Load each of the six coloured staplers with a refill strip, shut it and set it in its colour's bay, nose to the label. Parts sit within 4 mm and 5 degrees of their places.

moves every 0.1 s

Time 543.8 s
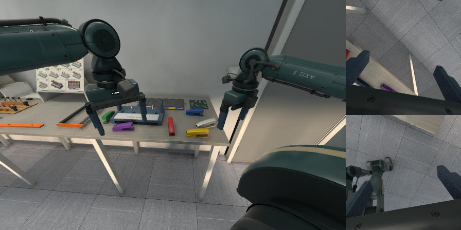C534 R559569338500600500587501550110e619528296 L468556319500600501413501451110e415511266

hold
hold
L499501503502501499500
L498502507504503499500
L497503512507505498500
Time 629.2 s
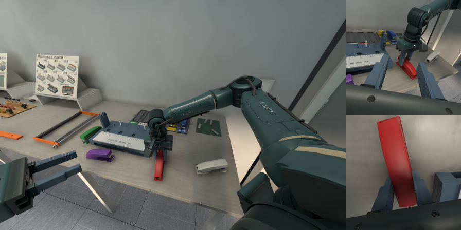C534 R490616334500600500400500506030e561537338 L441567298570517569570500429048e378565190

R500477500
R499462499500495500500
R498453499500487500500
R496455500500476500500
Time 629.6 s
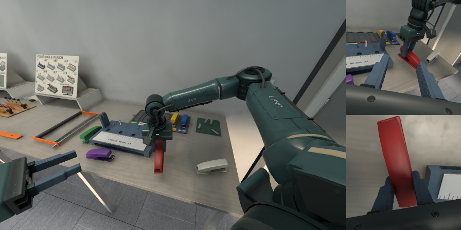C534 R489600334500600501400500493030e563529337 L441567298570517569570500429048e378565190

R493464499499464500500
R491474499499457500500
R490480499500456500500e492493500
R490482499500455500500e492493500
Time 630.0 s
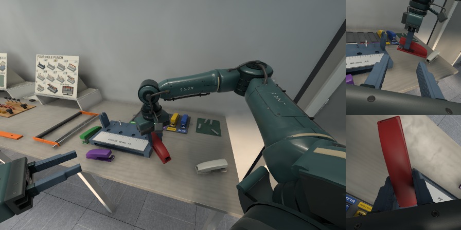C534 R486589333500600500423500436030e561526337 L441567298570517569570500429048e378565190

R491482499500455500500e492495500
R491483499500455500500e492497500 L505501505
R491483499500455500500e492497500 L515503514
R491483499500454500500e491497500 L524504522
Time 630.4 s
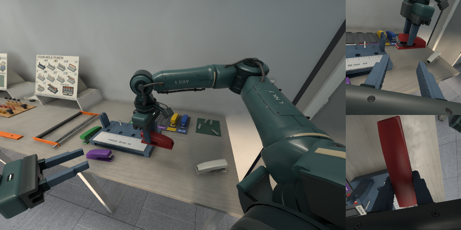C534 R482582333500600500479500402030e557524337 L445568302570517569570500429048e378566194

R491483499500455500500e492497500 L530505528500501500500
R491483499500455500500e491498500 L532506530
R491483499499455500500e491499500 L533506530
R491484499499457500500e491499500 L531506528
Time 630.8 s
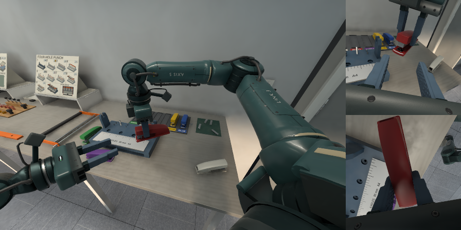C534 R478575333500600500544500410030e553523337 L459571315571517568569500428048e378569213

R492485499500462500500e492497499 L527505525
R495489499500473500500 L518504518
R498494499500487500500 L508501508
hold
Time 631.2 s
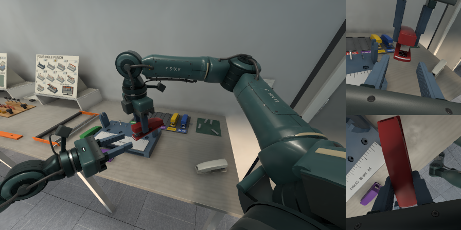C534 R476571332500600499570500429030e551522336 L465572321571517569570500428048e381570224

R500500500 L499500500
hold
hold
hold
B501501501
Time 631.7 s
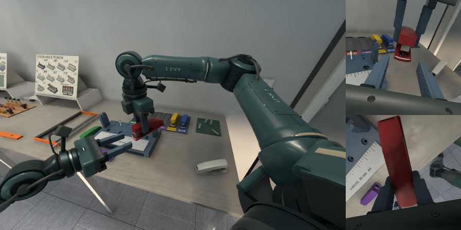C534 R476571332500600499570500428030e551522336 L465572321571517569570500428048e381570224

B507505511
B517514528
B528523545
B534528556
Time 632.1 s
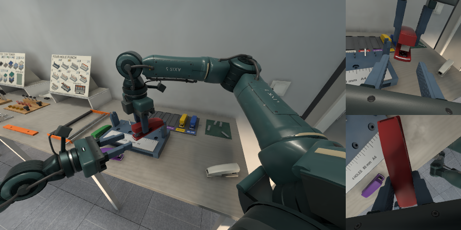C534 R476571332499600499570500428030e550523337 L465572321570517569570500428048e380570224

B535529558
B530525551
B521518535
B510508517
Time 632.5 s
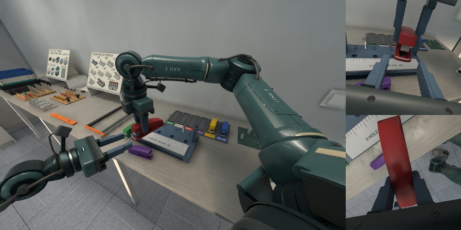C534 R476571332501600499570499428030e551522336 L465572321571517569570499428048e381570224

L503499499
L503499500500500501500
hold
hold
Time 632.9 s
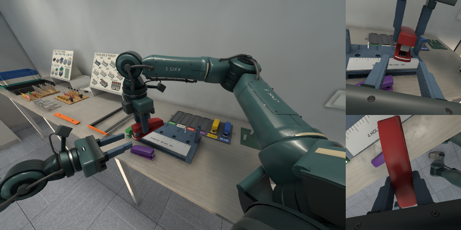C534 R476571332500600499570500428030e551523336 L465572321571518569570500428048e380569225

hold
hold
L508501507
L514502515499500501500
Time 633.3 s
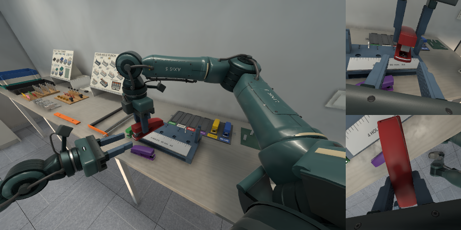C534 R476571332500600499570500428030e551523337 L466572322570518569570500428048e381570226

L519504519
L519505519
L519505518
L516504516
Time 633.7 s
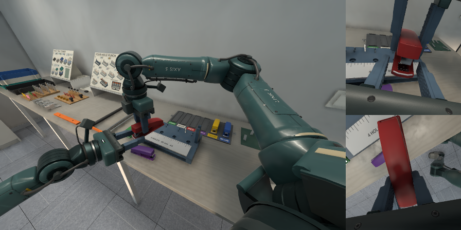C534 R476571332500600499570500428030e551522336 L474574331571519568570500428048e387573237

L510503509
hold
L500500500
hold
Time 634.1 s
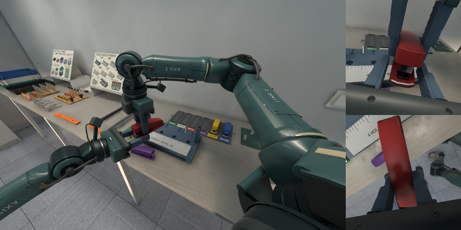C534 R476571332500600499570500428030e551522336 L476574333570519569570500428048e389575240

hold
hold
hold
L501500500
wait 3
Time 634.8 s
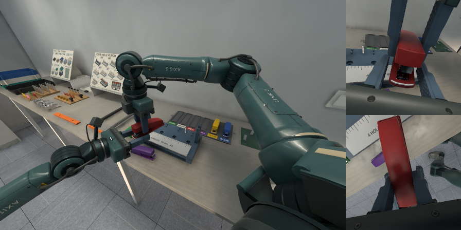C534 R476571332500600499570500428030e551522336 L477574333570519569570500428048e389575240

R500499500500500500506 L500500499500500500472
hold
hold
hold
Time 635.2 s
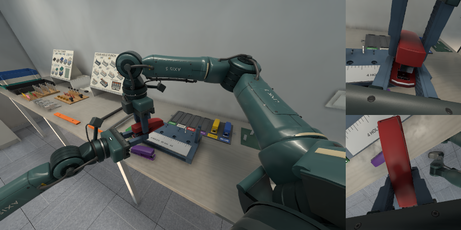C534 R476571332500600499570499428030e551523336 L477574333570519569570500428034e389575239

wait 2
R500498501
R501494501
R503488503
R505483505
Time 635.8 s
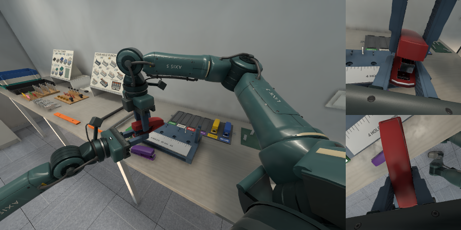C534 R477568333499600499570499429031e551522336 L477574333571518569570500428034e389575240

R508479509
R510477511
R514478514
R517480517
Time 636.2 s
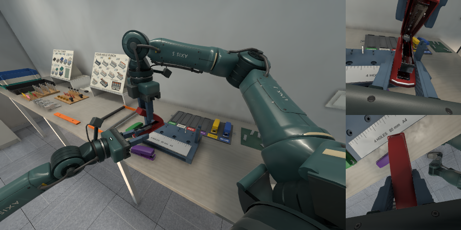C534 R481559338499600499570500429031e555519335 L477574333570518569570500428034e389576240

R519483519 L500500500
R521488521
R522493522
R523497523
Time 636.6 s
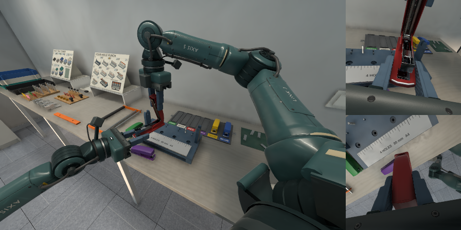C534 R489555346499600498570499429030e561519335 L477574333570519569570500428034e389576240

R523502523
R523507523
R522512521500500501500e518506498
R520516520496500504500
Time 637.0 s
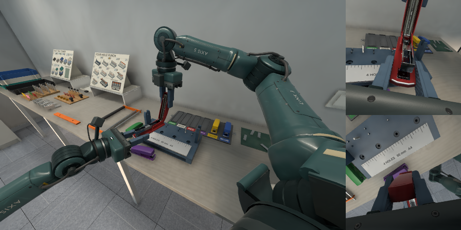C534 R498558354497600496570500429030e568522334 L477575333570520568570500428034e390576240

R517518516490500511500
R514520513483501518500
R511521511479501522500
R508520509479500521500
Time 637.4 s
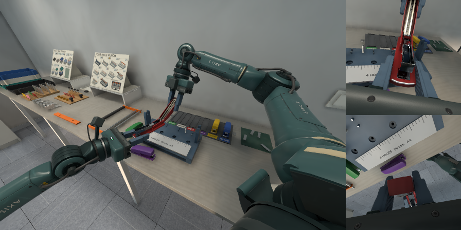C534 R503566359471591471570500428031e578532333 L477575333570520569570500428034e389575240

R505518506481500519500
R503516503484500517500
R502515501486500515500
R500513500488500512500
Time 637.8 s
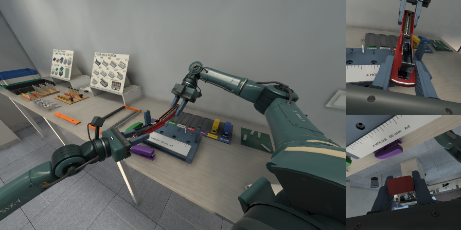C534 R504573359450572451570500429030e583542333 L477575333570520568570500429034e389575240

R500509500492500508500
R500504500
R501502501499500501500
R501501501500500500500
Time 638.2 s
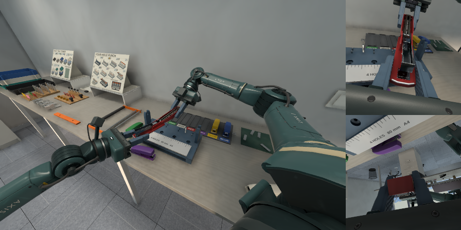C534 R503575359446566447570500429030e583545332 L477575333570520569570500429034e389576240

hold
hold
hold
R501501501500500499510
hold
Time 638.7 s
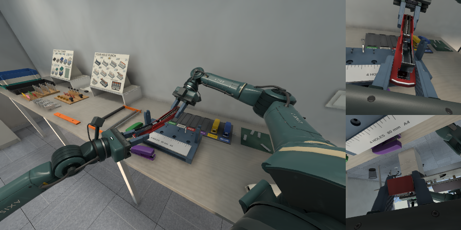C534 R504575359447566448570500428035e583545332 L477575333570520569570500429034e389576240

hold
hold
R504495504
R513484512
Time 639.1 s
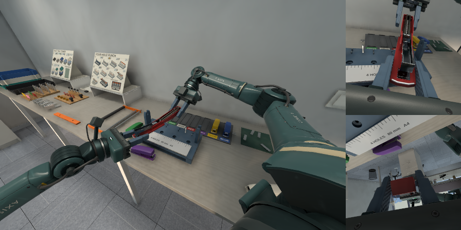C534 R505573361447567447570499429040e583544333 L477574333570519568570500428034e389575240

R519472517
R520463517501500500500e495482501
R527470513503500498500 Le499498500
R541489508506499496500
